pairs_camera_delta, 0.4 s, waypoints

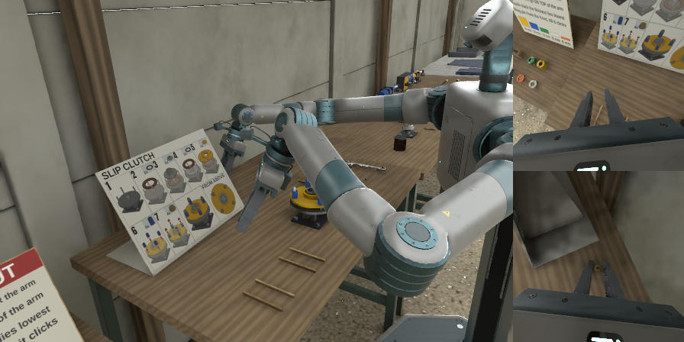R -134 36 1436, -33 92 20, -41 -33 85, 24. L -31 119 896, -43 82 38, 7 -39 92, 28. Base. Camera 628, -5 -92 -39

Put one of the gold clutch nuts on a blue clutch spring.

R: position x=-3 y=+23 z=+8 rotation rx=+0.0 ry=+0.2 rz=+0.2 | L: position x=+0 y=+0 z=+0 | base forward=+0 left=+0 turn_left=+0.0
